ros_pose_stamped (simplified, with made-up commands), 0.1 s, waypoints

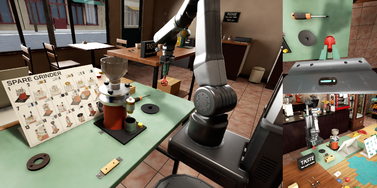R 445 -265 203, 0 0 -100, 0 -100 0, 14. Base. Camera -53 606 515, 56 -71 -43, -77 -64 5
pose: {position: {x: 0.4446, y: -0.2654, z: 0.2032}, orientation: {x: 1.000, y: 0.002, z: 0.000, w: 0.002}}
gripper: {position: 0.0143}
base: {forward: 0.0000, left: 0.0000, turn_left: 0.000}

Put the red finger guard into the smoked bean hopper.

pose: {position: {x: 0.4481, y: -0.2206, z: 0.2436}, orientation: {x: 1.000, y: 0.000, z: 0.000, w: -0.002}}
gripper: {position: 0.0003}
base: {forward: 0.0006, left: 0.0003, turn_left: 0.000}
